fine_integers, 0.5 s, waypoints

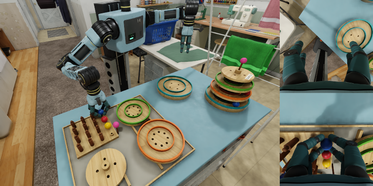R 269 -496 49, 1 0 -100, 35 94 0, 8, tips 19 -12 130, 19 12 130, -19 12 130, -19 -12 130. L 425 136 224, 0 0 -100, 41 -91 0, 112, tips 19 66 131, 19 -66 131, -19 -66 131, -19 66 131. Base. Camera 728 -740 555, -48 61 -63, 80 60 -3
26881,-49580,4866,5578,30863,11,773,1878,-1165,13016,1857,1228,12998,-1857,1250,12997,-1857,-1248,12994,42539,13552,22366,-30707,-6533,-2,11170,1860,6610,13104,1857,-6610,13103,-1857,-6610,13103,-1857,6614,13101,0,0,0

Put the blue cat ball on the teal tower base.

31390,-42484,10161,3206,31187,12,0,1858,-895,12933,1857,801,12820,-1857,816,12824,-1857,-813,12818,42540,13552,22345,-30711,-6534,-4,11170,1860,6611,13104,1857,-6610,13103,-1857,-6610,13103,-1857,6615,13101,-1,0,0
